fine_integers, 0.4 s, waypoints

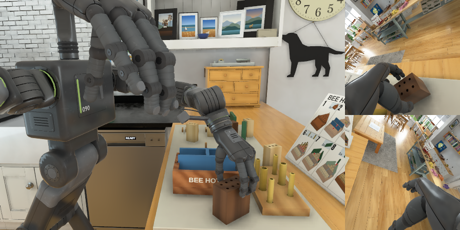R 457 -438 365, 0 0 -100, 97 -24 0, 96, tips 15 -12 123, 21 106 124, 4 106 125, -13 107 122, -28 104 102. L 558 -122 99, 0 0 -100, -79 61 0, 65, tips 15 -7 125, 23 -86 125, 6 -86 125, -10 -40 66, -22 -39 60. Base. Camera 595 -672 404, -32 92 -23, 95 32 -2
45660,-43786,36526,-24693,-19418,63,9600,1496,-1204,12306,2111,10565,12424,395,10633,12532,-1254,10669,12163,-2815,10436,10223,55761,-12189,9893,-13787,28176,-11,6461,1481,-656,12465,2336,-8604,12532,620,-8630,12533,-993,-4014,6628,-2167,-3932,5982,0,0,0

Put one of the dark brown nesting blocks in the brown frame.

45668,-43796,36520,-24698,-19419,67,9600,1492,-1200,12307,2112,10562,12425,393,10631,12533,-1256,10666,12164,-2816,10434,10224,55763,-12171,9897,-13786,28175,-15,2986,1760,-2589,12438,2090,-6869,12511,362,-6861,12508,-1002,-4090,6635,-2150,-3939,5981,-3,1,1
